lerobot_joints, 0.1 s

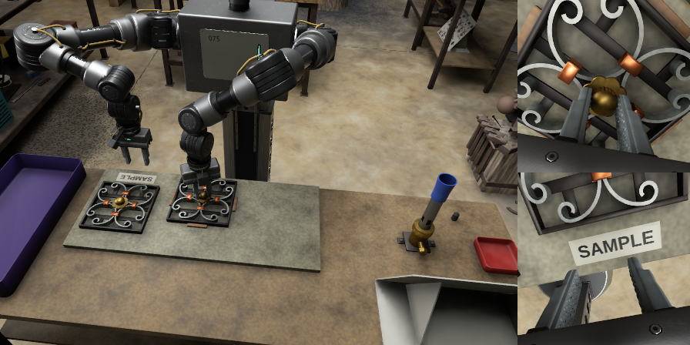R joints 103 43 -115 137 -72 -5 -3, 377 -279 957, 0 0 -100, 6 -100 0, 51. L joints 104 -13 -124 94 -52 12 -135, 447 -44 918, 0 0 -100, -47 88 0, 26. Torso joints 779. Base. Camera 1251 243 1798, -72 -10 -68, -16 99 2
{"right_j1.pos": 103.1, "right_j2.pos": 43.1, "right_j3.pos": -115.3, "right_j4.pos": 136.7, "right_j5.pos": -72.1, "right_j6.pos": -5.3, "right_j7.pos": -2.7, "right_grip.pos": 47, "left_j1.pos": 104.3, "left_j2.pos": -12.7, "left_j3.pos": -124.4, "left_j4.pos": 94.0, "left_j5.pos": -51.7, "left_j6.pos": 11.6, "left_j7.pos": -135.4, "left_grip.pos": 24, "t1.pos": 778.7, "forward.pos": 0.0, "left.pos": 0.0, "turn_left.pos": 0.0}

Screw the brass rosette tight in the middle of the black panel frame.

{"right_j1.pos": 103.1, "right_j2.pos": 43.1, "right_j3.pos": -115.3, "right_j4.pos": 136.7, "right_j5.pos": -72.1, "right_j6.pos": -5.3, "right_j7.pos": -2.7, "right_grip.pos": 47, "left_j1.pos": 105.1, "left_j2.pos": -12.4, "left_j3.pos": -124.0, "left_j4.pos": 95.0, "left_j5.pos": -51.8, "left_j6.pos": 11.3, "left_j7.pos": -135.3, "left_grip.pos": 42, "t1.pos": 778.7, "forward.pos": 0.0, "left.pos": 0.0, "turn_left.pos": 0.0}
